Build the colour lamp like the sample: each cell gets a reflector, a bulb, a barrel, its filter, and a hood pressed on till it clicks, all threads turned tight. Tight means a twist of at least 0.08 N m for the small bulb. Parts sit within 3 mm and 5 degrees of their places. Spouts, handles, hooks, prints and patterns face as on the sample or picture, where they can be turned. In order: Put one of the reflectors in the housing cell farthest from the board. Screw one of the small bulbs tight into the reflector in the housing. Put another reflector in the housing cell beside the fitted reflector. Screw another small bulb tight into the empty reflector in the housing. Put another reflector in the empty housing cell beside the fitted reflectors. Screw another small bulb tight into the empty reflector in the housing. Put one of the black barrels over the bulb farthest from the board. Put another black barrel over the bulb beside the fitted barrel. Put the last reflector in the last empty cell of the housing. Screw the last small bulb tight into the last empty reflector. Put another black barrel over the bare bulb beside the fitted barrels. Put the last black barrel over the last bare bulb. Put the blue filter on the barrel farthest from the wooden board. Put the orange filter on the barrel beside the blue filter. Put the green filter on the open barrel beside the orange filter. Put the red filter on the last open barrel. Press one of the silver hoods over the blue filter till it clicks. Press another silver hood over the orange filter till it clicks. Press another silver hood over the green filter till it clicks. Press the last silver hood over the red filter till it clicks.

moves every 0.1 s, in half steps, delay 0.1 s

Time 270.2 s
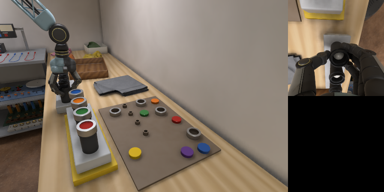C528 R405593436492600497410491457044t500473673i530522675m500541679r470522675e346436400

R498532500
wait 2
R498522500
R498510500
R498488500
R498462500
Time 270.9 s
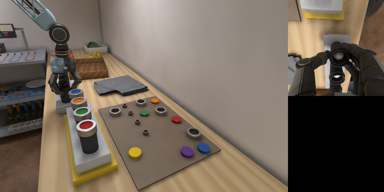C528 R405593436492600497410491457044t500473673i530522675m500541679r470522676e346436400

R500434500
R500418500
R500426500e494456454
R500436500
